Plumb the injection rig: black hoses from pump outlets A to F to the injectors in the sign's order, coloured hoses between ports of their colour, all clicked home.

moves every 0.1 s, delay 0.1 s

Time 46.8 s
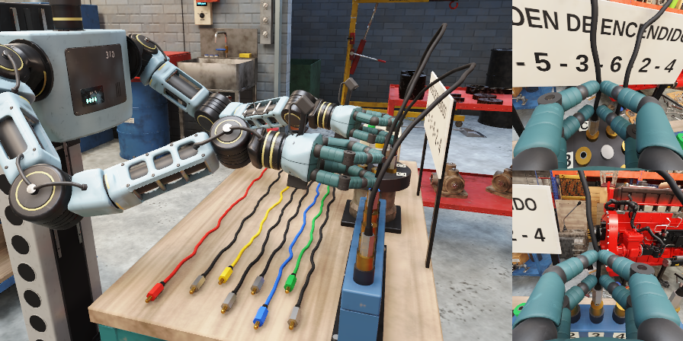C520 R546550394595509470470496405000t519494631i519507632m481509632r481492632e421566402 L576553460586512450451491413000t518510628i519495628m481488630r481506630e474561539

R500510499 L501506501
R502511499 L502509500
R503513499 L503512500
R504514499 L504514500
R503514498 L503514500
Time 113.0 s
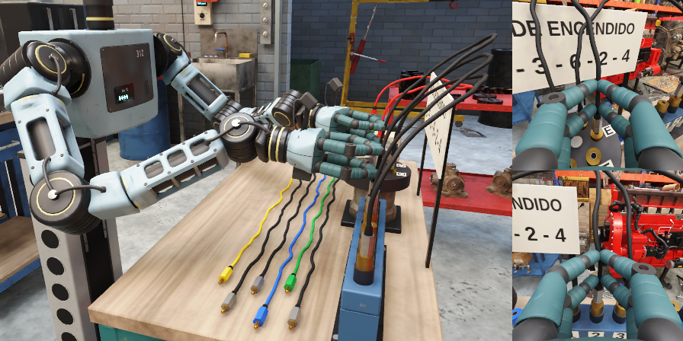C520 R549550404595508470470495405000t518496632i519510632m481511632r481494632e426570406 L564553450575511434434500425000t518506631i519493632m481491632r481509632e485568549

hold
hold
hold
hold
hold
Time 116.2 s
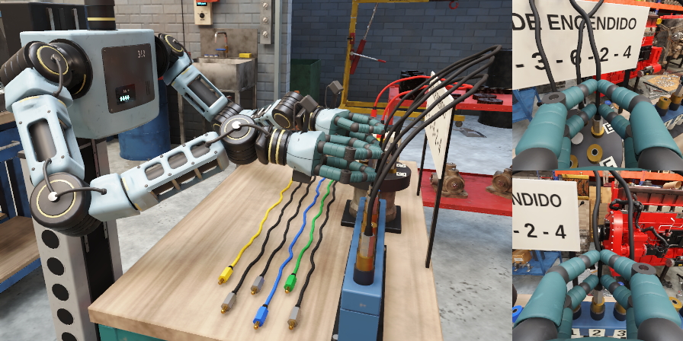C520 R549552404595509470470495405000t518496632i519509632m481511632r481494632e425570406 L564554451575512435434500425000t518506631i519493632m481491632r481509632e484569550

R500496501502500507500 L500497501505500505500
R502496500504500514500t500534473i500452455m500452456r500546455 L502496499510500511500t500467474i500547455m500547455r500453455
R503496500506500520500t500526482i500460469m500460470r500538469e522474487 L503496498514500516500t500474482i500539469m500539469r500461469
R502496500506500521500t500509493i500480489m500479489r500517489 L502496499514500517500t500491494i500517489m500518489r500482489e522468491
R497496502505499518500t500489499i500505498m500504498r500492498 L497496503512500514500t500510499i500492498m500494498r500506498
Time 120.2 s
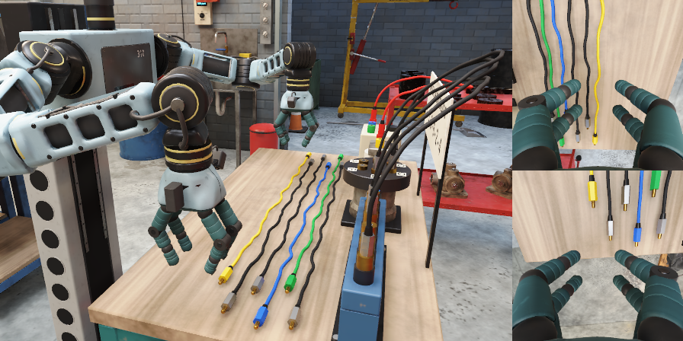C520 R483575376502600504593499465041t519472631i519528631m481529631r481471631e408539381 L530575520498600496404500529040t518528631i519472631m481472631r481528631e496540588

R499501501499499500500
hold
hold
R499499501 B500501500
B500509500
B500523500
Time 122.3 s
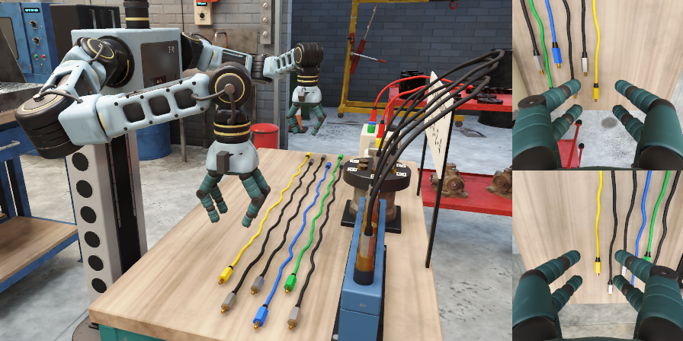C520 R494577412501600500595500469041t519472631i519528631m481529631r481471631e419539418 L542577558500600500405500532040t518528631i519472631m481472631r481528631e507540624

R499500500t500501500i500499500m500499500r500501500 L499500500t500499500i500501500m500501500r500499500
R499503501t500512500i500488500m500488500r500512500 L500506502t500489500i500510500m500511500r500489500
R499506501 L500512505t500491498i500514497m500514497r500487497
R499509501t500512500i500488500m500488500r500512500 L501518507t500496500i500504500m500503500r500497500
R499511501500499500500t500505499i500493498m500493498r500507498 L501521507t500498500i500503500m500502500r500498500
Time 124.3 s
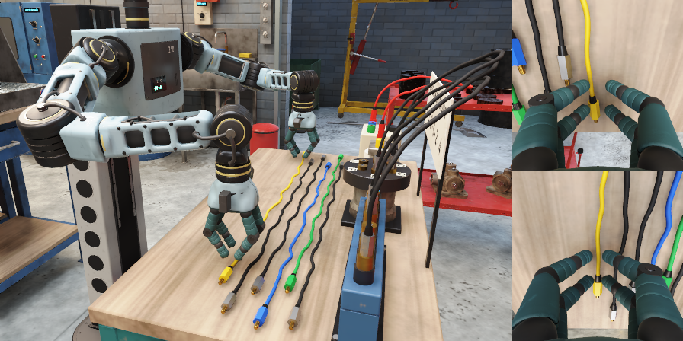C520 R494595412500600501596500472011t519486631i519514631m481513631r481487631e418543420 L539597562500600500405500533018t518517631i519483631m481482631r481518631e503546629

R499513500 L497509489
R499515501 L499512498
R499515502 L499513501
L499512502
R500510501t500504500i500495500m500496500r500504500 L500512501t500496500i500504500m500504500r500497500
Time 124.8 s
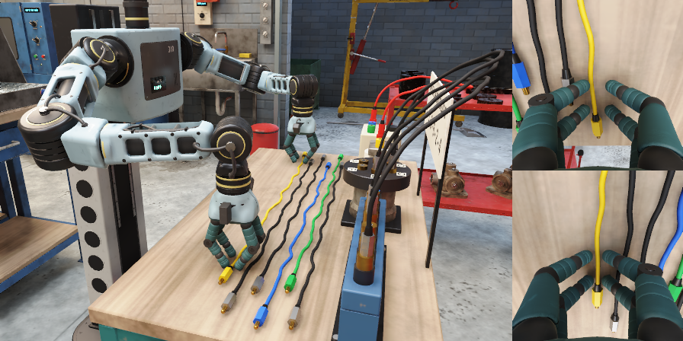C520 R494599412501600500596500472011t519487631i519514631m481513631r481487631e418545420 L538599556501600500405501533018t518517630i519483631m481482631r481517630e504548625

Ri500495500 Lt500497501r500497501
Rt500504500
Rt500504500i500495500m500495500r500504500 Lt500496500i500504500r500497500
Rt500504500i500495500 Lt500496500i500504500m500505500r500496500
Rt500504500i500495500m500495500r500504500 Li500504500m500500501
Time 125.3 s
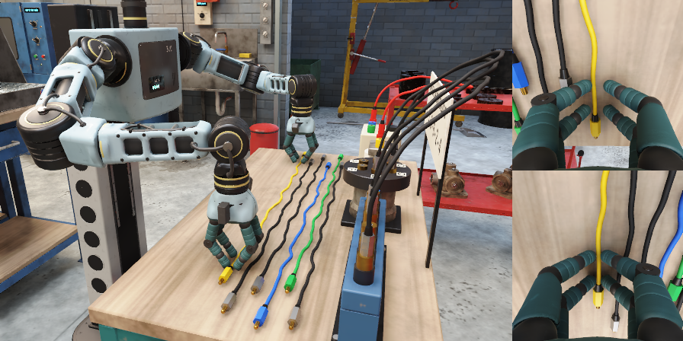C520 R494599412501600500596499472004t519491631i519511631m481512631r481491631e418545420 L538599557501600500406501533012t518514631i519486631m481483631r481515631e504549624

Rt500504500i500495500m500495500 Li500504500
R500511501t500505500i500494500m500494500r500505500 Lt500496500i500504500m500499500r500496500
Rt500505500r500505500 Li500505500
Rt500506499i500493499m500498499r500501499 Lt500496500
Rt500506499i500491499 Lt500496500i500500501r500502500
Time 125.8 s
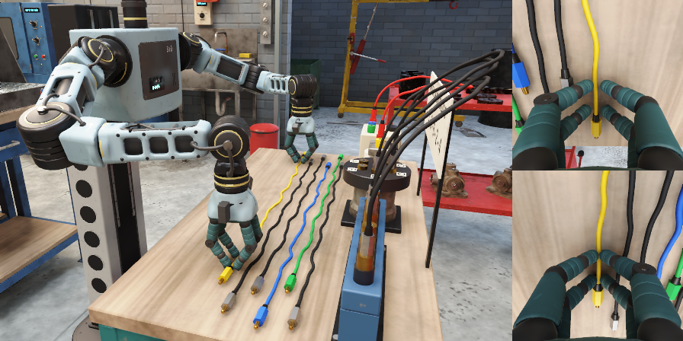C520 R494599412502600500596498471000t518494632i519510633m481511633r481492632e418545420 L538599556501600499405501533006t518510631i519488631m481484631r481512630e504549624

Rt500503498i500495498m500495498r500503499 Li500499500
Rt500516491i500476487m500476488r500523488 Lt500496500
Rt500527481i500460470m500461472r500539472 Lr500502501
Rt500535473i500452455m500453457r500546457 Lt500497501m500499501
Rt500534473 Lt500497501
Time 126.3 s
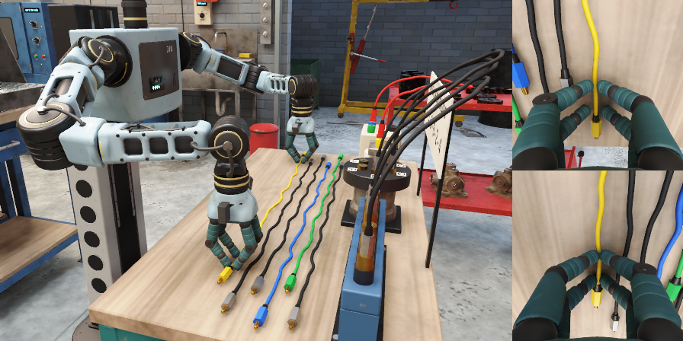C520 R494599412502600500596498471000t518495631i519510632m481510632r481492631e418545420 L538599556501600499405501533003t518506630i519487631m481483630r481512630e504549625

Rr500546457 Lt500496498i500509497m500509497r500493498
Rt500533474 Lt500483490i500529484m500529485r500473485
Lt500473480i500542467m500543469r500460469
Lt500471478i500544463m500540467r500461466
R500507501 L500506501
R500500501 L500499501
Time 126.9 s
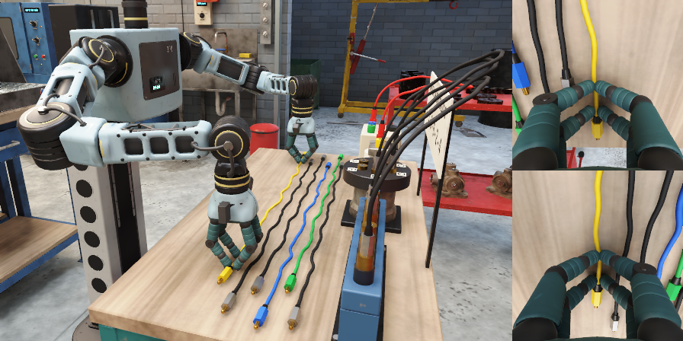C520 R494599412502600500596498471000t518496631i519509632m481510632r481492631e418545420 L539600556501600499405502533000t518503629i519489629m481490629r481507628e504549625

R500490500 L500489501
R499477501 L499476501
R498471501t500532476i500454459m500455460r500544460 L498472501e505487500
Rt500527482i500459469m500460470r500539470 L497479502
R498491501t500524485i500463474m500464475r500535475
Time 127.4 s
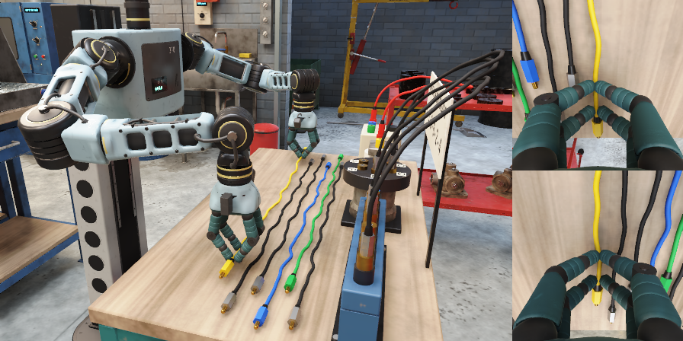C520 R494594412500600501596500471000t519496631i519509632m481510632r481492631e418543420 L539594556500600500405500533000t518503629i519490630m481490629r481507628e504547625

Rt500527482i500459469m500460470r500539470
Rt500530479i500456464m500457465r500542465
Rt500532475i500454458m500454459r500545459
Rt500533474i500452456m500453457r500546457
hold
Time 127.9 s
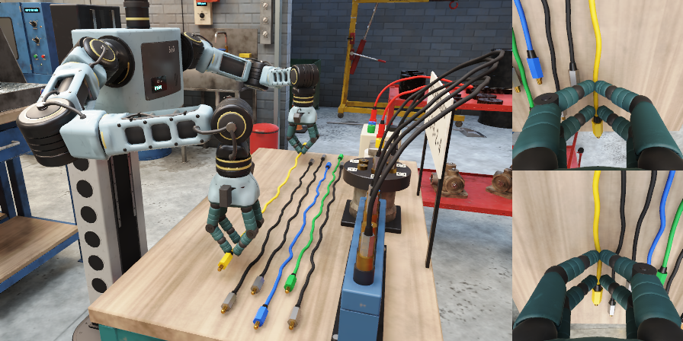C520 R494592412500600501596500472000t518496631i519509632m481510632r481492631e418543419 L539592556500600501405500533000t518503629i519490630m481490629r481507628e505545625

L499501501
hold
hold
hold
R498490501502501499500 L499494501498500500500
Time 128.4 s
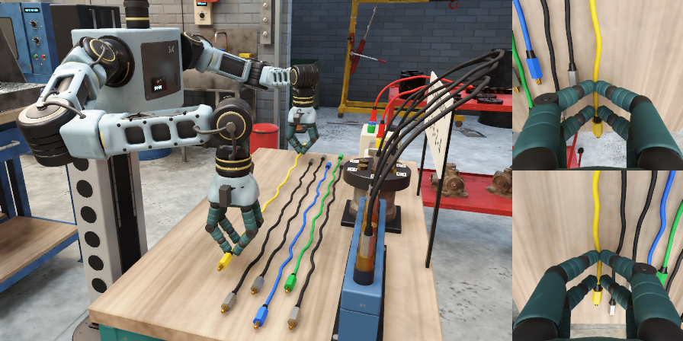C520 R494592412500600501596500472000t519496631i519509632m481510632r481492631e418543419 L539592556500600501405500533000t518503629i519490630m481490629r481507628e505545625

R498481502505503498500 L498488501496500501500
R499471503508505497500 L499481501493499502500
R501467505511507496500 L500477502491498503500
R504463507514509495500 L501473501489497503500
R508461510516510494500 L502471500488496503500
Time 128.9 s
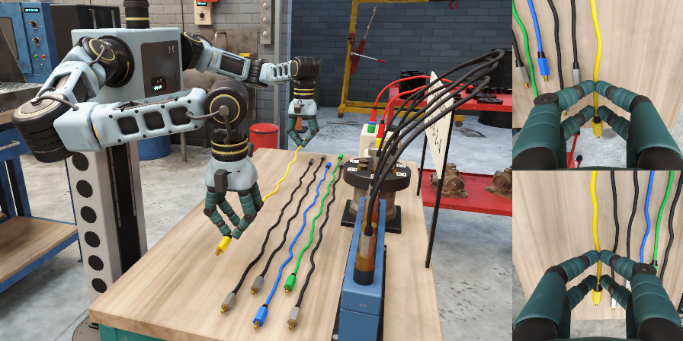C520 R494582413504599511594500466000t518496631i519509632m481510632r481492631e417541419 L538585556498600492405500531000t518503629i519490630m481490629r481507628e504544627

R512461514516511493500 L504470499487495503500
R515463517516511492500 L505470498487495503500
R518465519515512491500 L506471498487495503500
R521467521515512491500 L506471497487495502500
R523469523514513491500 L507471496487494502500
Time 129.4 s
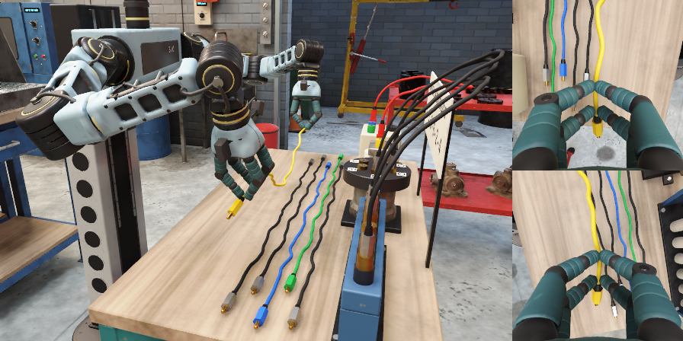C520 R501566420519593531587499450000t518496631i519509632m481510632r481492631e419539419 L540573555495596473403501524000t518503629i519490630m481490629r481507628e503541631

R525472525514513490500 L508470495487493502500
R527475526513513490500e507503502 L508470495488493501500
R528477528513513489500 L507470494488492501500
R528479528512513489500 L506471493488492500500
R528481530511514488500 L506471492488491500500
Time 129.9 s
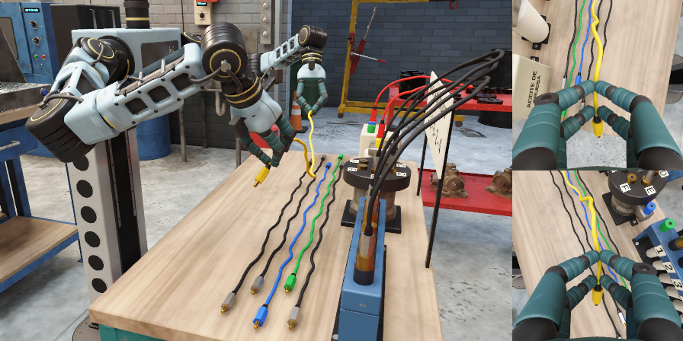C520 R512555430537583542576499436000t518496631i519509632m481510632r481492631e423541420 L544561552496590457401503515000t518503629i519490630m481490629r481507628e503540633

R528484530510514488500 L506471492488491499500
R527486531510514488500 L505472492488490499500
R527487532510514487500 L504472491488489499500
R526489532509515487500 L503473490488489499500
R525491533508516487500 L503473489489488498500e499497503
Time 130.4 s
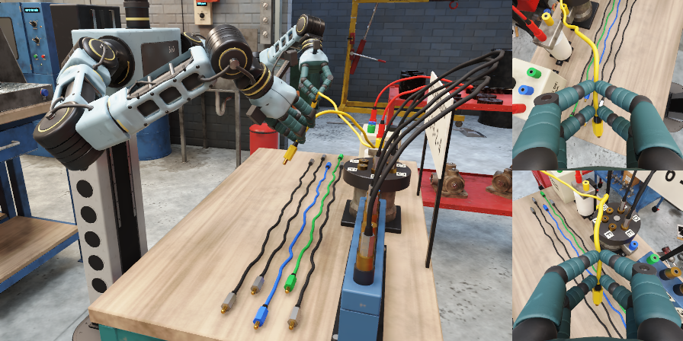C520 R525548443559568544561498421000t518496631i519509632m481510632r481492631e424545421 L547548548504581442400504500000t518503629i519490630m481490629r481507628e502539634

R525492533507516487500 L502474488489487498500e498496505
R524494533506516487500 L502476487489486497500
R523495534505516486500 L502478486489486497500
R523497534504516486500 L503480485490486496500
R522499534504516486500 L504483484490485496500
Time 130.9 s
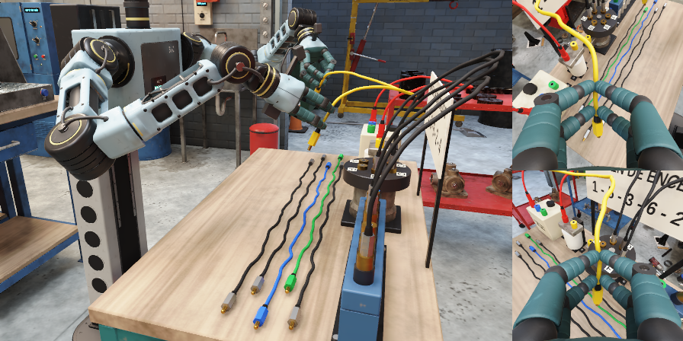C520 R537544456579551534540498408000t518496631i519509632m481510632r481492631e426551424 L548537542519571432402506479000t518503629i519490630m481490629r481507628e502537635

R523500533503517487500 L506487483491484495500
R523501533502517487500 L507491482491483495500
R524503532501518487500 L508494482492483495500
R524505530501518487500 L509498482492482494500
R525507528500518487500 L510502483492482494500
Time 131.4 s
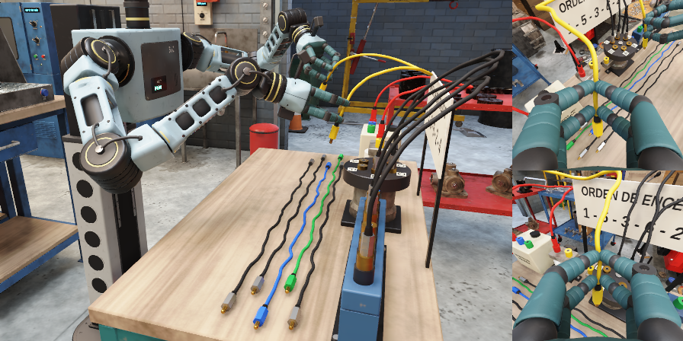C520 R549544471594532512513497401000t518496631i519509632m481510632r481492631e435562434 L553532534542559431412508453000t518503629i519490630m481490629r481506628e503538633

R527509525500519487500 L511505483493481493500
R529510522499519487500 L511507484494481493500
R530513519498520488500e522519555 L513509485494480493500
R529515514497520489500i500453456 L513511486494480493500
R528515509496520489500 L512511487495480493500
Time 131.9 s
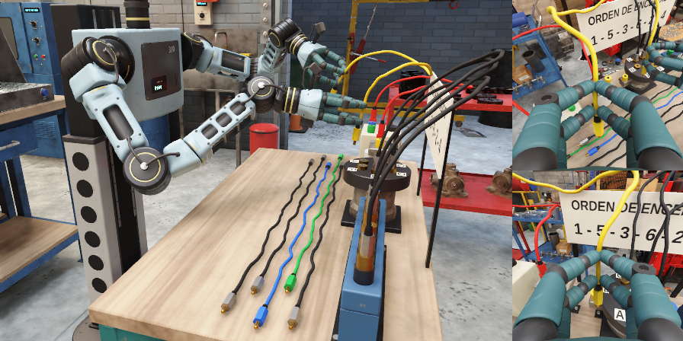C520 R562548480598514485485497401000t519496631i519509632m481510632r481492631e445574456 L559534527566547441430509429000t518503629i519490630m481490629r481506628e505543626

R524515505496517491500 L511510489496482493500
R520513502496514493500 L509508491497484494500
R515511500497511495500 L508507494498488496500
R511508498498508496500 L506505495499492497500
R506505498 L503503497500495498500
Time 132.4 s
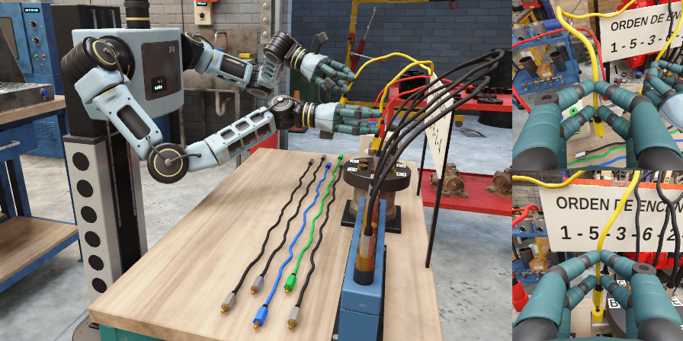C520 R571553481593503464464496407000t519496631i519509632m481510632r481492631e452575473 L564538523581539455448510415000t518503629i519490630m481490629r481506628e507549616

R502502499
hold
hold
hold
hold
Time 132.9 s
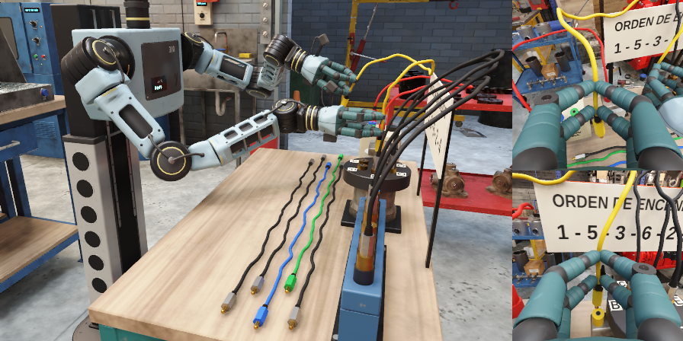C520 R573554480592500461461496408000t519496631i519509632m481510632r481492631e454575475 L565539523583537459452511413000t518503629i519490630m481490629r481506628e507549614

R499499499
R499499498 L500499499
hold
hold
hold
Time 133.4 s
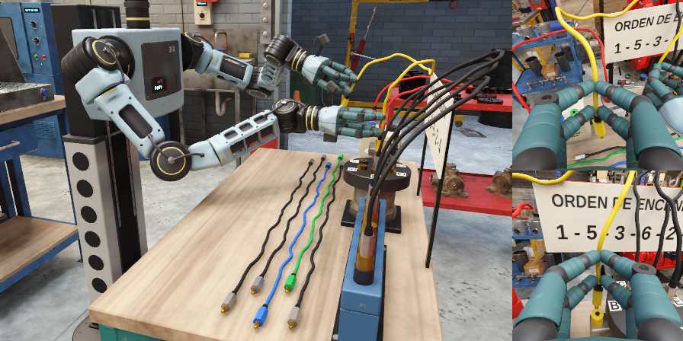C520 R573554480592500461461496408000t519496631i519509632m481510632r481492631e454575475 L565539523583537459452511413000t518503629i519490630m481490629r481506628e507549614

hold
R498505500497500499500
R497510501496500498500
R497511501496500498500
R498508500
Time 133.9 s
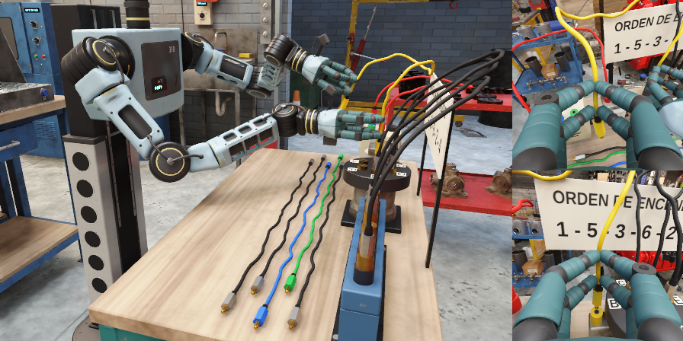C520 R573557480592498461461494408000t519496631i519509632m481510632r481492631e453575475 L565539523583537459452511413000t518503629i519490630m481490629r481506628e507549614

R498505500499500499500
R499505500
R499506500
R499506500
R499505499
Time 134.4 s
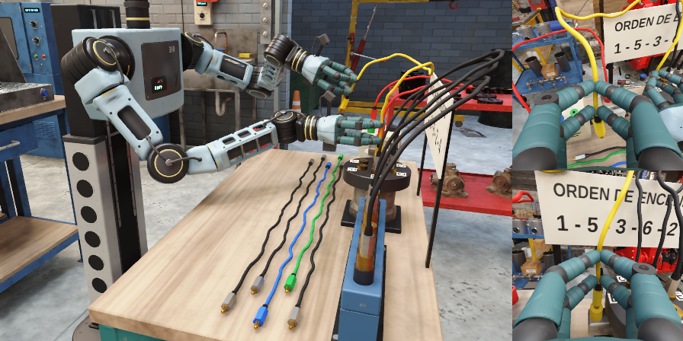C520 R573559480592496461461493408000t519496631i519509632m481510632r481492631e452576475 L565539523583537459452511413000t518503629i519490630m481490629r481506628e507549614

hold
hold
hold
R500504499
R500506499
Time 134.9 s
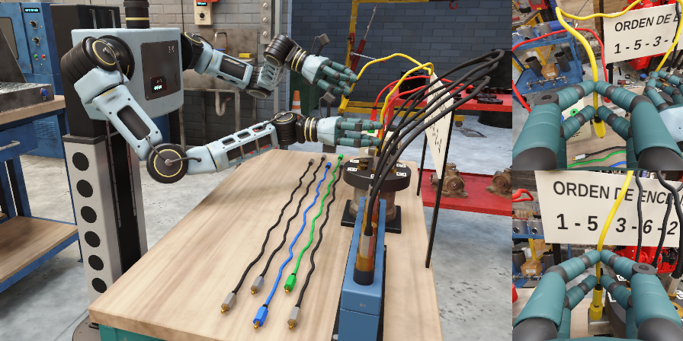C520 R573560480592496461461493408000t519496631i519509632m481510632r481492631e452576475 L565539523583537459452511413000t518503629i519490630m481490629r481506628e507549614

R500508499
R500509500
R500510499
R500512499
R499511499
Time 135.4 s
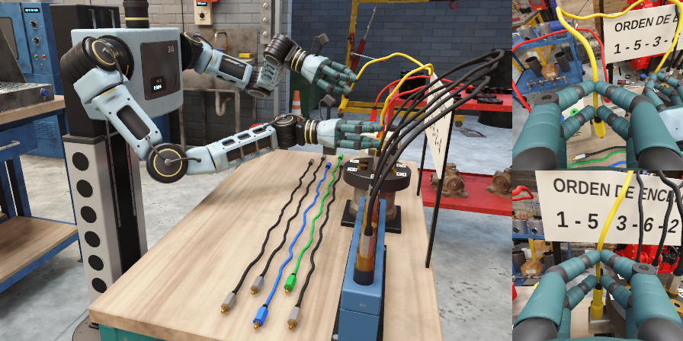C520 R573561480592495461461493408000t519496631i519509632m481510632r481492631e452576475 L565538523583537459452511413000t518503629i519490630m481490629r481506628e507549614

R498511499
R500510500
R503507500
R503507499
R503507497
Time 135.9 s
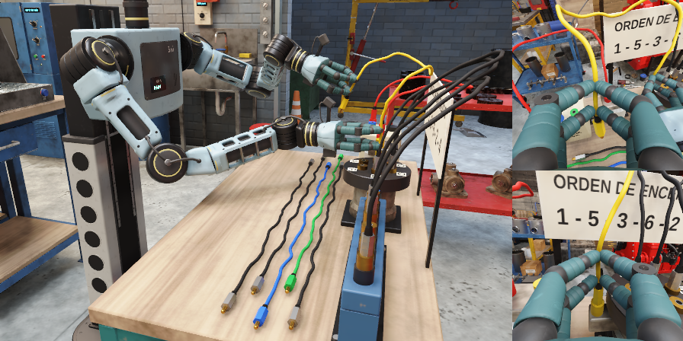C520 R573562480592495461460493408000t519496631i519509632m481510632r481492631e452577475 L565539523583537459452511413000t518503629i519490630m481490629r481506628e507549614

R501508496
R499508496
R499508497
R500507498e500500497
R500504499 Le501497502
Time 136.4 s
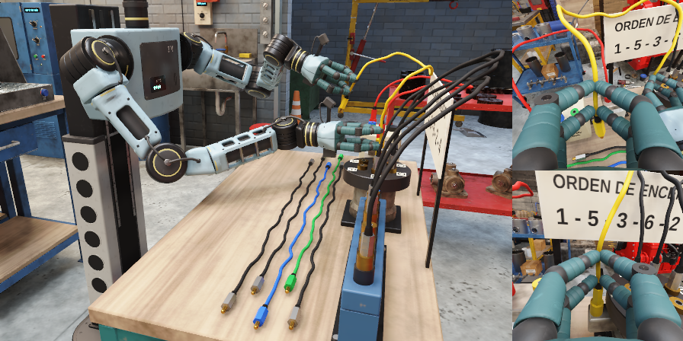C520 R573562480592495461461493408000t519496631i519509632m481510632r481492631e451577475 L565539523583537459452511413000t518503629i519490630m481490629r481506628e507549614

R499501499
R499498499
R499496500
R499496500
hold
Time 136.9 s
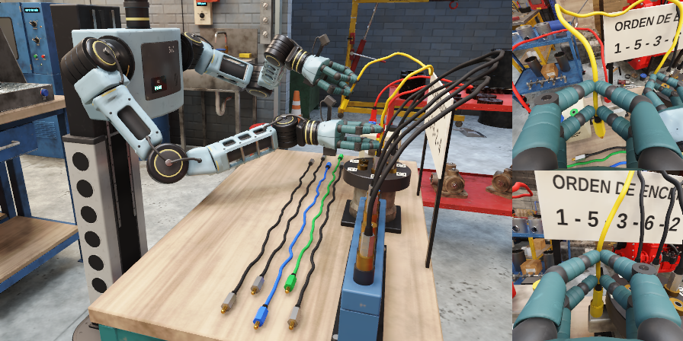C520 R573562480592496461461493408000t519496631i519509632m481510632r481492631e452576474 L565539523583537459452511413000t518503629i519490630m481490629r481506628e508549614

hold
hold
hold
R500497498503500507500
R502496498506500514500
R503495498508500519500
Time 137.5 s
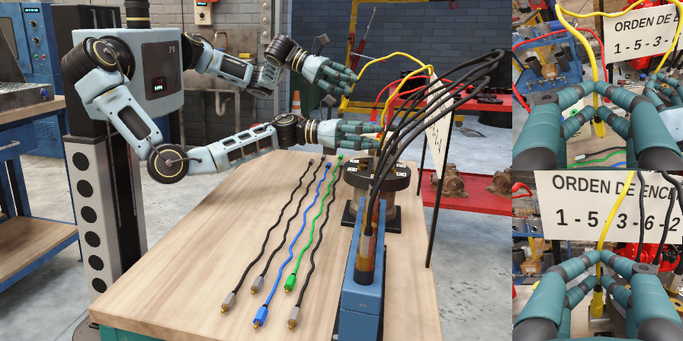C520 R573562480592497461461493408000t519496631i519509632m481510632r481492631e452576475 L565539523583537459452511413000t518503629i519490630m481490629r481506628e508549614

R503496498509500521500
R503496498509500520500
R503497498508500519500t500532475i500454457r500545458e520482503
R502498499506500515500t500524483i500462470m500461470r500537471
R500498500504500510500t500507495i500483490m500482490r500516491
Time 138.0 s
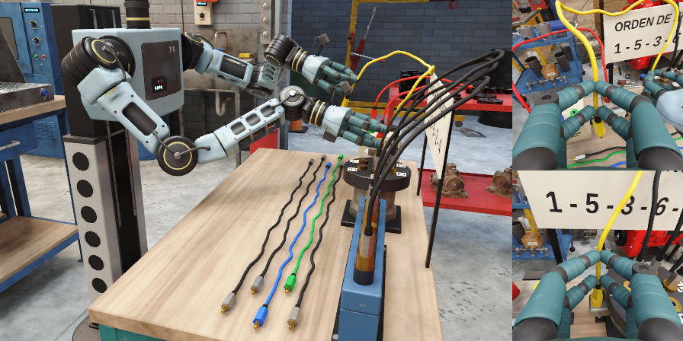C520 R575561479588530462462493408000t519496631i519509632m481510632r481492631e458571477 L565539523583537459452511413000t518503629i519490630m481490629r481506628e508549614

R495498502503500506500t500488500i500506499m500505499r500493499
R488497504502500504500t500492501i500504500m500503500r500495500 L498500498
R476495509t500481501i500516500m500514500r500485500 L498501492499500498500
R466494511501500502500t500492501i500510501m500507501r500492501 L499504485497500495500
R458492504t500486500i500516500m500515500r500485500 L501506475496500492500
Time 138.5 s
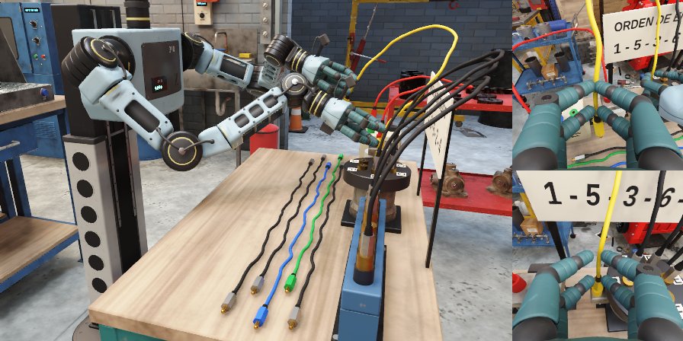C520 R572560481584541464463494407012t519485631i519514631m481514631r481486631e460570478 L565539522583537459452511413000t518503629i519490630m481490629r481506628e508549614

R453490494i500510500r500490500e478517489 L503507468495501490500
R451489485 L506506464494501489500
R451488482 L510505464494501488500
R451488482i500501500m500501500 L514506466494500487500e499508473
R454489483 L517507469494500487500
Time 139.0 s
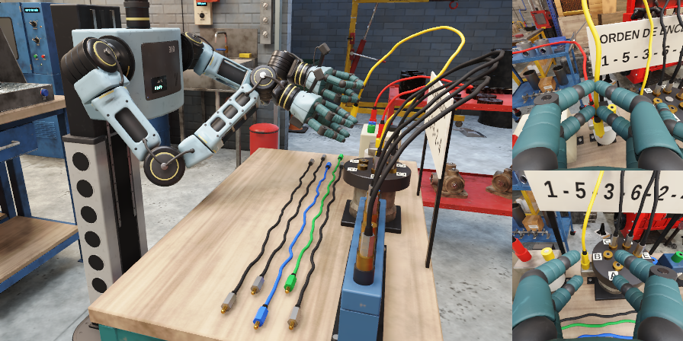C520 R553556479584542465464494407040t519472631i519528631m481528631r481472631e449578474 L568541509587522456453510412000t518503629i519490630m481490629r481506628e507554605

R467492488 L519508473495500488500
L519508478495500490500
L517508485496500492500e492512480
L514508491497500494500e491512485
L508505496e493509491
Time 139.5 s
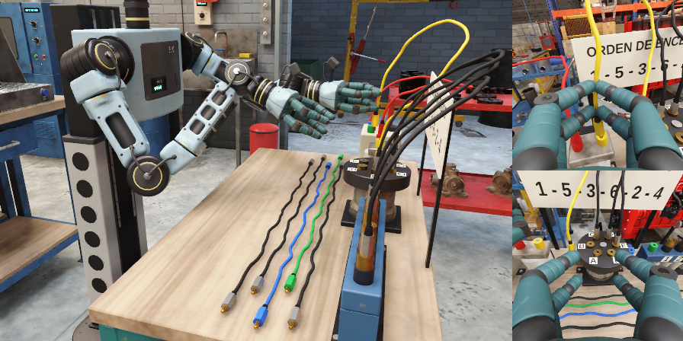C520 R540553474584542465464494407041t519471631i519528631m481528631r481472631e442581470 L576544498590504456456511411000t518503629i519490630m481490629r481506628e506557594

hold
hold
L499499500500500499500
hold
hold
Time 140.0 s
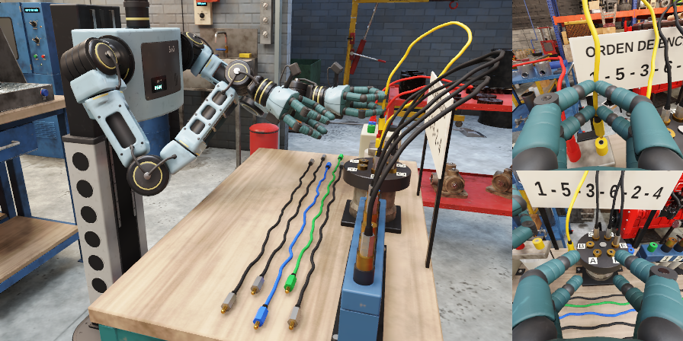C520 R540553474583542464463494407041t519471631i519528631m481528631r481472631e442581470 L578545496590501456456511411000t518503629i519490630m481490629r481506628e504560592

hold
hold
hold
L499499501
hold
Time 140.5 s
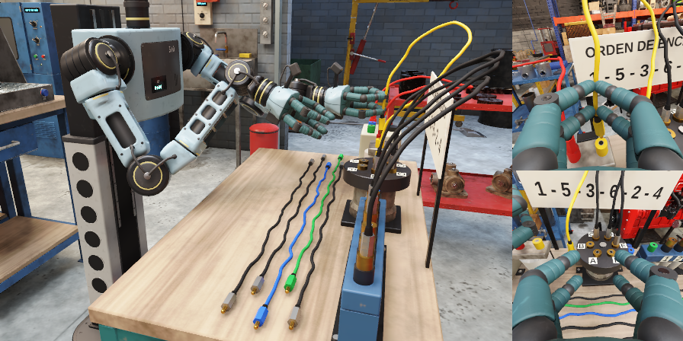C520 R540553474583542464463494407041t519471631i519528631m481528631r481472631e442581470 L578545496590500456456512411000t518503629i519490630m481490629r481506628e504560592

hold
L500502499504500502500
L501505498507500504500
L501506498507500503500
L500505499504500502500
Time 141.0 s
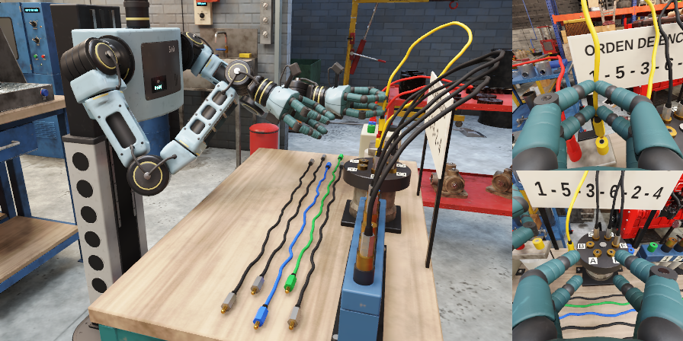C520 R540553474583542464463494407041t519471631i519528631m481528631r481472631e442581470 L579546496590504456456514411000t518503629i519490630m481490629r481506628e504559592

L499505500
L499505500
L499506500
L499506500
hold
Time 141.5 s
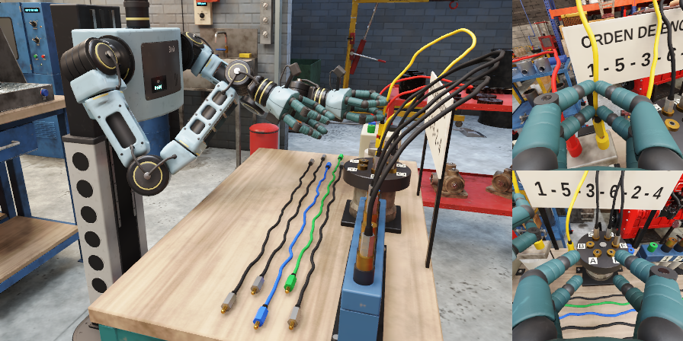C520 R540553474583542464463494407041t519471631i519528631m481528631r481472631e442581470 L579549496589507456455516412000t518503629i519490630m481490629r481506628e504559591

hold
R499500500
hold
L500502500
hold
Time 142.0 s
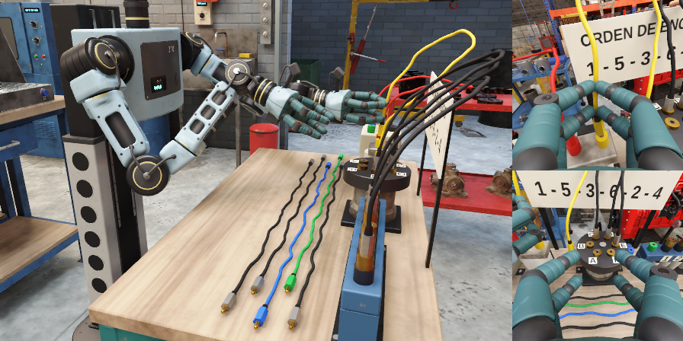C520 R540553474584542464463494407041t519471631i519528631m481528631r481472631e442581470 L579550496589507456455516412000t518503629i519490630m481490629r481506628e504559591

L500504500
L500506500
L500508500
L500510500
L501510499
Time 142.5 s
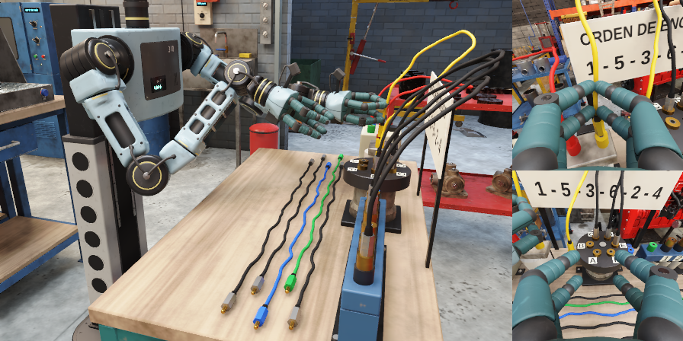C520 R540553474584542464463494407041t519471631i519528631m481528631r481472631e442581470 L579551495590506456455516412000t518503629i519490630m481490629r481506628e504560591

L501511500
L500510500
R501500500500500501500 L499510501
L500510500
L502510499
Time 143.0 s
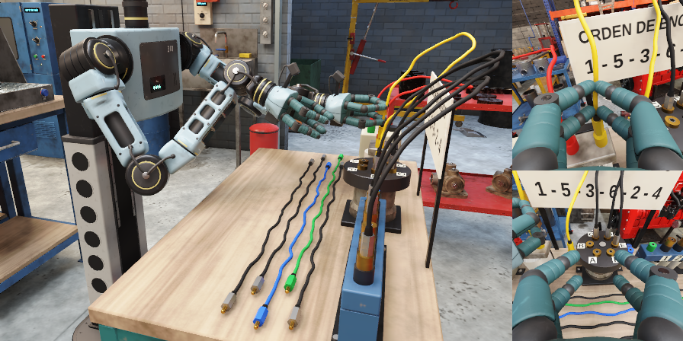C520 R540553474584542464463494407041t519471631i519528631m481528631r481472631e442581470 L579551495589506456455516412000t518503629i519490630m481490629r481506628e503560590

L504510499
L505510501
L503510504e497506501
L502510505e495509502
L500508503e495508501
